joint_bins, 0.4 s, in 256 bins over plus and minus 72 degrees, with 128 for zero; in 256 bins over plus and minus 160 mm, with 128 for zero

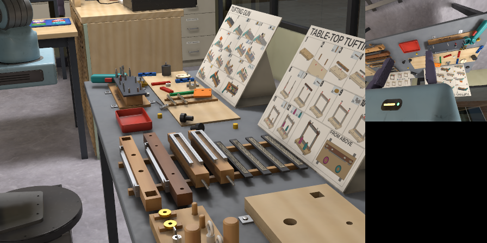R joints 58 12 -11 113 -14 64 -88, 219 -379 1073, 0 0 -100, 0 100 0, 72. Torso joints 521. Base. Camera 188 -1858 1218, 23 91 -33, 96 -26 -4

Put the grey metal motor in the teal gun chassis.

124 127 129 131 128 124 135 156 128 128 128 128
